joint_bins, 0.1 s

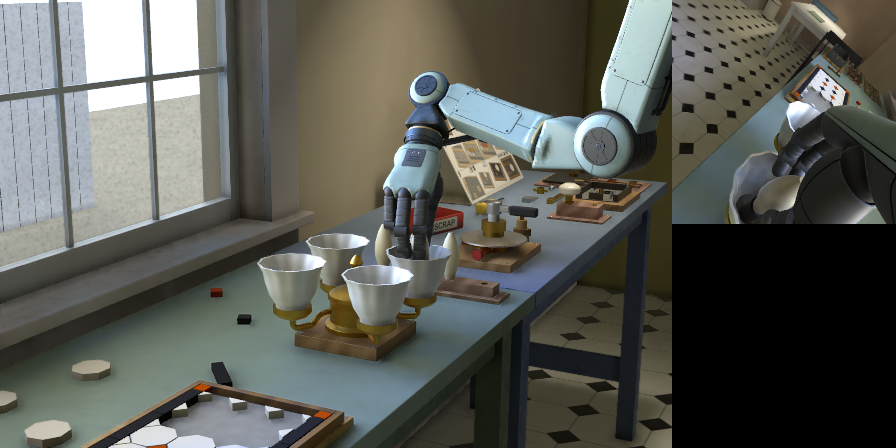R joints 47 9 95 38 -112 -97, 422 -209 955, 0 0 -100, 47 88 0, 35, tips 19 29 148, 31 84 150, 8 83 150, -13 49 80. Torso joints 819. Base. Camera 712 1388 1377, -9 -97 -23, -100 10 0

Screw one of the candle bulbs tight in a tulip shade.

128 128 129 128 128 128 78 128 128 128 128 128 128 128 128 128 128 128 128 128 128 128 128
